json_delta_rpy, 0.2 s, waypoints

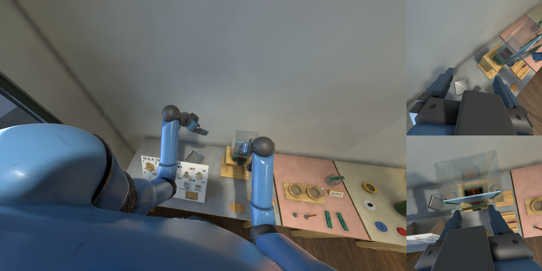R 535 -43 386, 46 12 -88, 25 -97 1, 63. L 551 234 434, 53 -37 -77, -58 -82 0, 94. Base. Camera 99 29 1003, 56 23 -79, 39 -92 0

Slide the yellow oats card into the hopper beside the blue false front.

{"right": {"position": {"x": 0.2, "y": 0.0, "z": -4.3}, "rotation": {"roll": 0.0, "pitch": 0.0, "yaw": 0.2}, "grip": 0.64}, "left": {"position": {"x": -0.2, "y": -0.2, "z": 0.1}}, "base": {"forward": 0.1, "left": 0.0, "turn_left": 0.0}}
